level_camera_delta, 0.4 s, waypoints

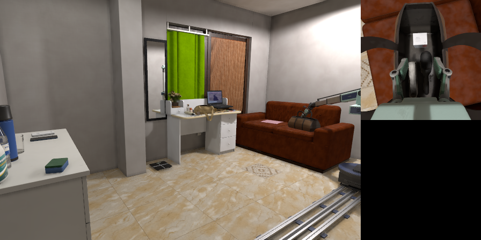R 1934 510 3279, -21 82 53, 93 0 37, 61. Base. Camera 1212, 0 17 99, 100 0 0

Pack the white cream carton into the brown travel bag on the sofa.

R521403444500500500519 B500500500
